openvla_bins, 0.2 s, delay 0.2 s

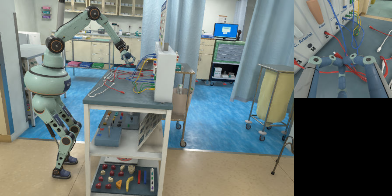R -133 -276 1828, 42 77 -48, -89 46 -5, 2, tips 0 -8 129, 9 2 134, -9 2 134. Base. Camera 1336, 7 -94 -33

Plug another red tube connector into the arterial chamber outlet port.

161 139 131 125 108 130 0 128 128 128 128 128 128 128 128 128 128 128 128
